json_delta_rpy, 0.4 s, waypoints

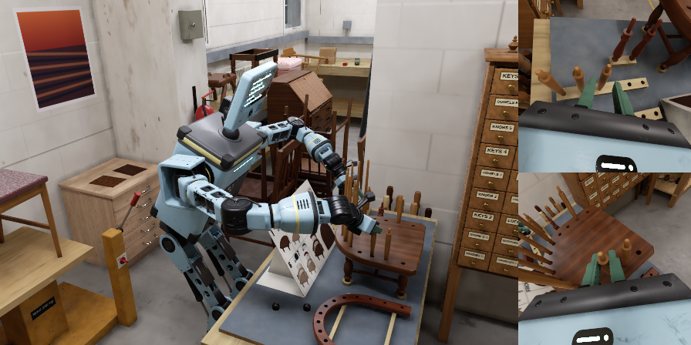R 728 -145 1040, 44 68 -58, 84 -55 0, 16. L 574 361 897, 71 -28 -64, -36 -93 0, 30. Base. Camera 890 -1379 1755, -40 83 -39, 91 42 -2

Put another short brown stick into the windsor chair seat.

{"right": {"position": {"x": 0.2, "y": 0.1, "z": -10.2}, "rotation": {"roll": 0.0, "pitch": -0.1, "yaw": 0.0}, "grip": 0.00}, "left": {"position": {"x": 0.0, "y": 0.0, "z": 0.1}}, "base": {"forward": -0.1, "left": -0.2, "turn_left": 0.0}}
